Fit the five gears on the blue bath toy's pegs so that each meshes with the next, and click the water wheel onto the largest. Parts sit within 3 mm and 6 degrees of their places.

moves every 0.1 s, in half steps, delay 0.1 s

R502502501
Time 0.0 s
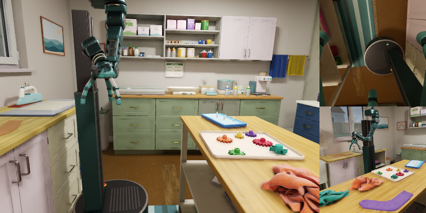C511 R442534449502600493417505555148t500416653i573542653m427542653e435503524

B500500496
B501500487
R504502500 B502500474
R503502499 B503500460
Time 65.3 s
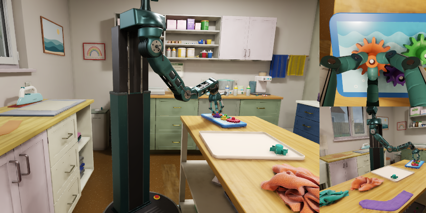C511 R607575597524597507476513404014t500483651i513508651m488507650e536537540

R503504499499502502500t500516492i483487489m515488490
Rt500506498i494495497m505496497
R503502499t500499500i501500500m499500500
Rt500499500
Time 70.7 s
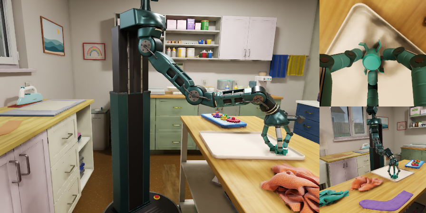C511 R630580446516598488402514488037t500474652i523514652m477514652e545531480

Rt500505500i496498500m504498500
Rt500505500i496498500m504498500
Rt500505500i496498500m504498500
R503504499t500500499i500500499m501499500
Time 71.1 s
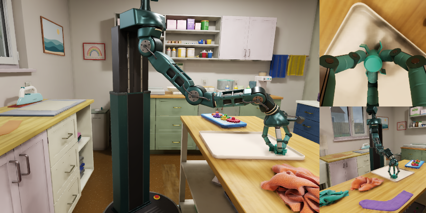C511 R630580446516598488402514488027t500479653i520511653m481511653e545531480

Rt500513494i484491491m515491492
Rt500524486i470483479m529483480
R502490501t500528484i467481476m532481476
R501470503t500522489i473484483m527485483
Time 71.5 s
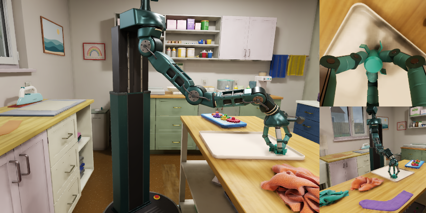C511 R630580446516598488402514488023t500482651i518510651m482510651e545531480

R502450505500498500500t500521489
R501436507500496500500
R501434524500492500500
R498444549500486500500
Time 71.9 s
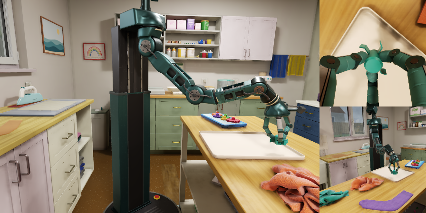C511 R630565450517598489402515483023t500481651i518510651m482510651e546530480

R496464575499478502500
R494484595501472503500t500524487i470483480m530483479
R494496606501468503500t500522488i471484482m528484481
R494502606501466503500t500524487i470483480m530483479
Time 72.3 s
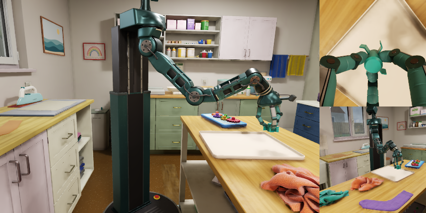C511 R628561468517598492407514466023t500482651i518510651m482510651e545534487

R494504602501464503500t500522488i471484482m528484481
R493504597501462503500t500521489i473485483m527485482
R494502595502462501500
R494502595502464501500
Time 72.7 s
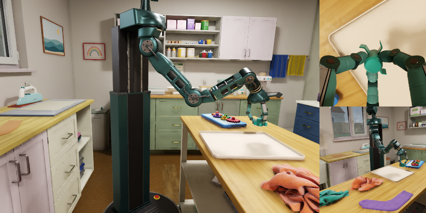C511 R627561489518598497420513442023t500481651i518510651m482510651e545536494

R494504595501464503500
R495504593499464502500
R495502593500464500500
R495502598502464501500
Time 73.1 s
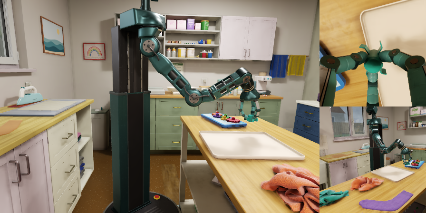C511 R625561512518598502441512420023t500481651i518510651m482510651e545537502

R495502602501464503500
R495502604501464503500
R493504608502466501500
R493504608502470501500
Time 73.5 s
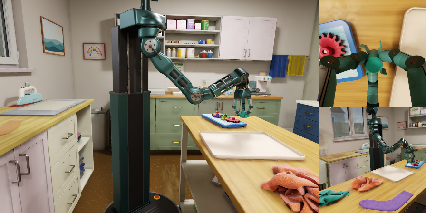C511 R624561532515599506461512409023t500482651i518510651m482510651e548535510

R493506603501474503500
R494514595499480502500
R496520576500490500500
R498522551
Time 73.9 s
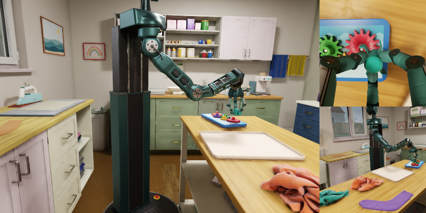C511 R622563553513599508474511404023t500482651i518510651m482510651e549532520

R500516526
R500508511
hold
hold
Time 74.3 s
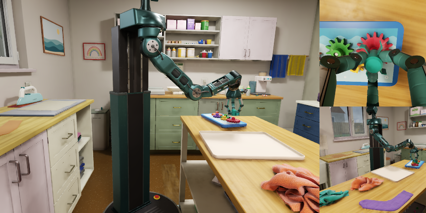C511 R622565557514599508474512404023t500482651i518510651m482510651e549532521

hold
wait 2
R498500499
hold
hold
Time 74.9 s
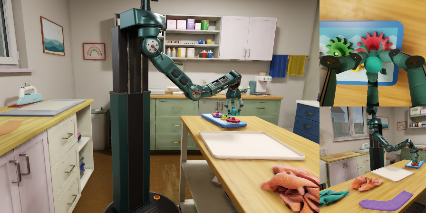C511 R621565556514599508474512404023t500482651i518510651m482510651e548533521

hold
R504510502
R506514502499500502500
R506516502
R504514500497500501500i473485483m528486482
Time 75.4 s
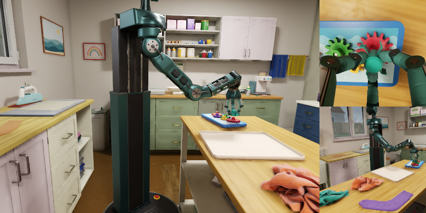C511 R622566557513599508474511404023t500482651i518510651m482510651e549532521

R503514499i473485483m528486482
R502514501i473485483m528486482
R500516500i473485483m528486482
R500516500i473485483m528486481
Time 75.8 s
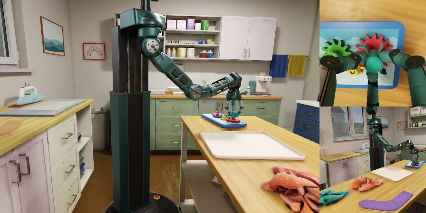C511 R622569557513599507474510404023t500482651i518510651m482510651e548533522

R502518501i473485483m528486481
R502518501i473485483m528486481
R502512501i473485483m528486482
Ri473485483m528486482
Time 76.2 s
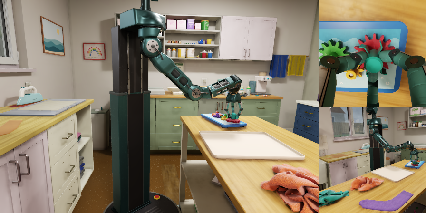C511 R622572557513599507474510404023t500481651i518510651m482510651e548533521

Ri473485483m528486482
Ri473485483m528486481
R502504501i473485483m528486481
R502510501i473486483m528486481
R502514501t500520489i473486483m528486481
R500518500t500522488i471485481m529485480
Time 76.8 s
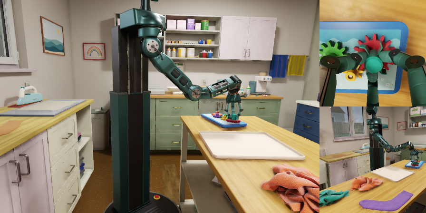C511 R622572557513599507474510404023t500482651i518510651m482510651e548533521

R502524501t500525486i468483478m532483477
R502528501t500527484i465481474m535482473
R502532501t500529482i463480472m536481471
R502534501i463480472m536481471
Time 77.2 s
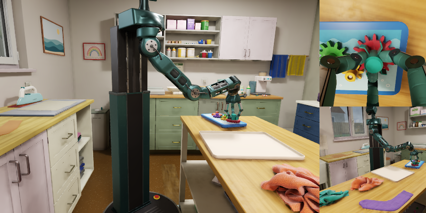C511 R622573557515599507474511404023t500482651i518510651m483510651e548533521

Rt500528483i463480472m536481472
Ri463480472m536481472
Ri463480472m536481472
Ri463480473m536481472
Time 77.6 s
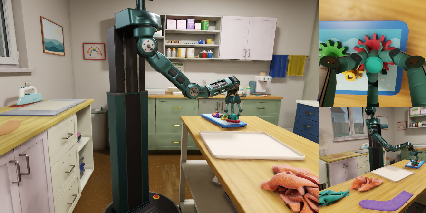C511 R622573557515599507474511404023t500482651i518511651m483510651e550531522

R506538502i463480472m536482472
R506542502i463480472m536482472
R506546502t500529482m535480473
R506550502
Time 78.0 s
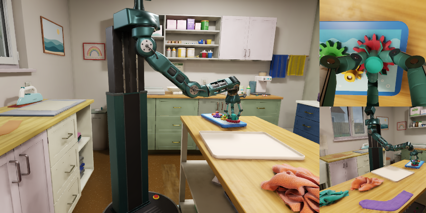C511 R622573556516598507474511404023t500482651i518511651m483510650e551530522

hold
hold
R506552502
hold
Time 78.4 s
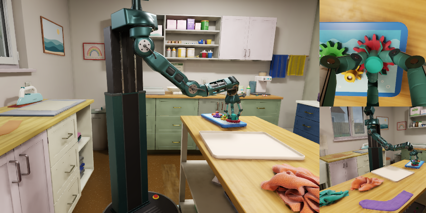C511 R622572557519598508475513404023t500482651i518510651m483510651e552529522

R482578492494500524500
hold
R477574492
hold
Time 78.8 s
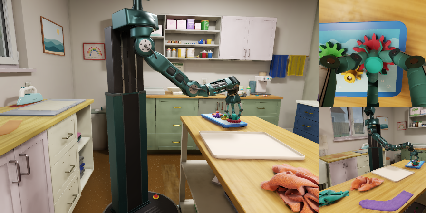C511 R623573557517598507474512404023t500482651i518510651m483510651e551529522

hold
R477566492494500519500
R477562492496500520500
R480558491496498520500
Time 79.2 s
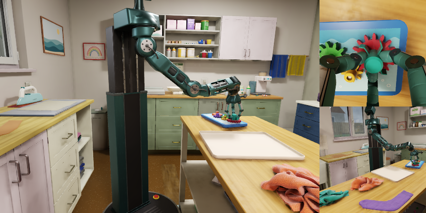C511 R623573557514599507473510404022t500482651i518511651m484509650e552528522

R480556491496498520500
R480554491
hold
R477554492
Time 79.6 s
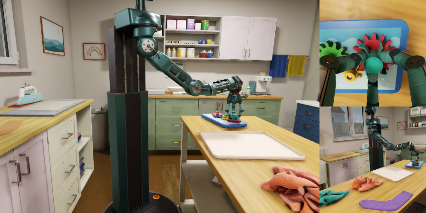C511 R623573557510599507474509404022t500482651i518510651m483510650e553528522

hold
R479552493
R483546495
R486538496
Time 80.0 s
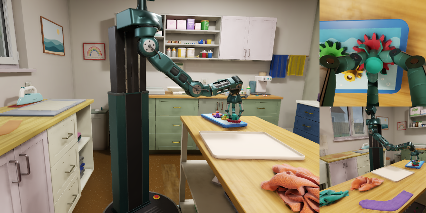C511 R623573557510599507474509404022t500482651i518510651m483510650e552528522

R492530499
R494524498
R494524498
R494524499
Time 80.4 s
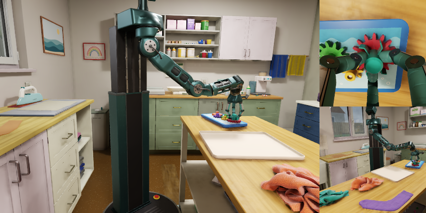C511 R623573557508600506474508404023t500482651i518510651m483510651e553528522

hold
hold
R496518498500500504500
R498514499501500503500
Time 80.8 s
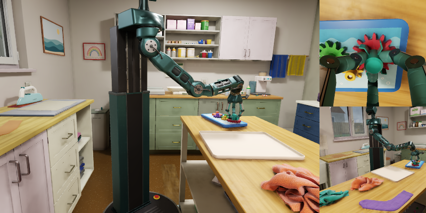C511 R623573557508600506474508404023t500482651i518510651m483510651e552528522

R500508500
R502504501502500501500
R502500501
R500496500
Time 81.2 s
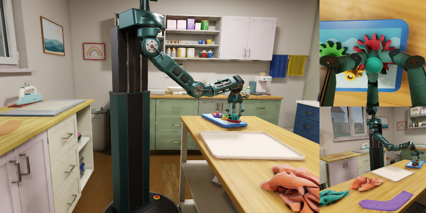C511 R624573557508599507474509404023t500482651i518510651m483510651e551529522

R500494500t500527484i466481475m533481474
Rt500521489i472484482m527484482
Ri473485484m526485483
Ri473485483
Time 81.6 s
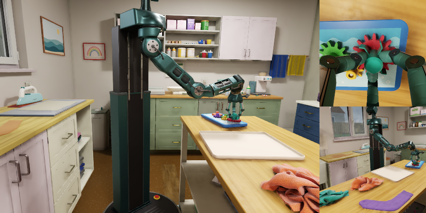C511 R624571557508599507474509404023t500482651i518510651m483510651e551529522

Rt500521489
R500508500
R500512500
R500512500
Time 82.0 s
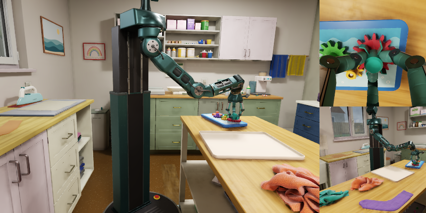C511 R624572557508599507474509404023t500482651i518510651m483510651e551530522

R500510500
hold
Rt500522488i471484481m528484481
Rt500525486i468482477m531482477
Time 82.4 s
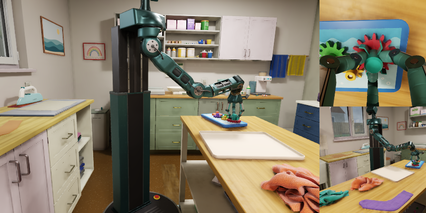C511 R624573557508599507474509404023t500482651i518510651m483510651e551530522

Rt500528483i465480473m534480473
Rt500523488i471483481m528484481
R500506500t500508496i489494495m511494495
R500504500t500499500i500500501m499500500
Rt500498500i501501500
R502502501t500498500i501501500m499501500
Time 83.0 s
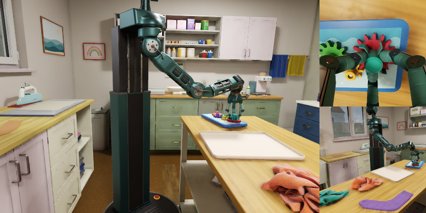C511 R623572557508599507474509404027t500480651i520511652m481511652e551530522

Rt500498500i502501500m499501500
Rt500495500i504502500m495503500
Rt500494500i505503500m494503500
Rt500494501
R503500499
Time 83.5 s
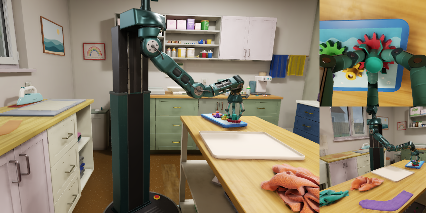C511 R623572557507599507474509404038t500474651i524514652m476514652e551530522

R503484499
R500466500i500500501m500500501
R500452500t500499500
R498444499
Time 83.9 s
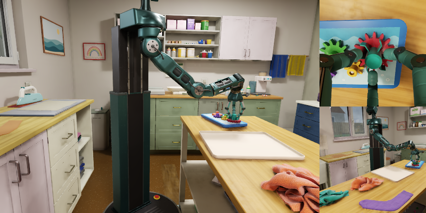C511 R623567557507599507474509404042t500471652i526515652m475515652e552528522

R489440495
R476440490
R463442484
R455446483
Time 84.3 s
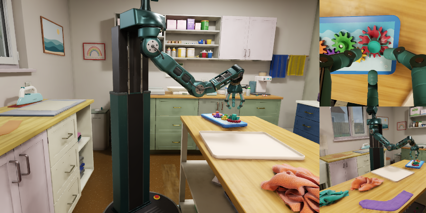C511 R618552555508599507474509404042t500471652i525515653m475514653e552528521

R461460485
R473474491
R489490495
R498500499
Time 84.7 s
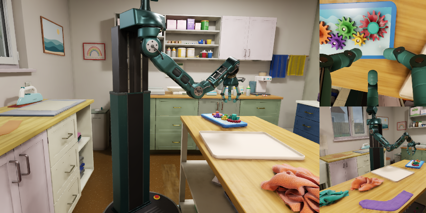C511 R612545552508599507474509404042t500471652i525515653m475514653e551530521

hold
hold
hold
hold
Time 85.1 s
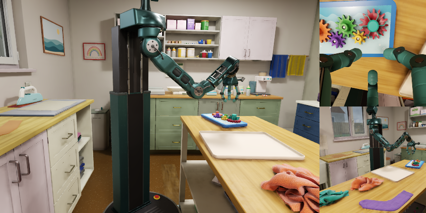C511 R612545552507599507474509404042t500471652i525515653m475514653e551530521

hold
hold
hold
hold
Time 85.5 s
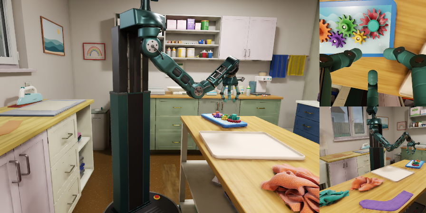C511 R612545552507599507474509404042t500471652i525515653m475514653e551530521

hold
hold
hold
hold
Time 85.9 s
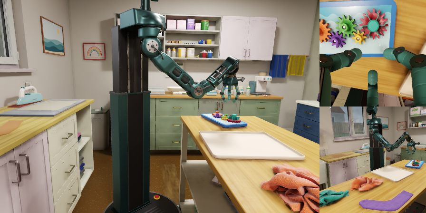C511 R612545552507599507474509404042t500471652i525515653m475514653e551530521

done
